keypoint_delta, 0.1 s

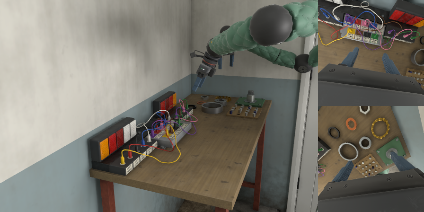R 419 349 1950, 0 100 0, 74 0 67, 110. L 174 351 1428, -38 91 18, 42 0 91, 70. Camera 604, -1 30 96, 100 3 0

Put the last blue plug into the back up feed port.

done
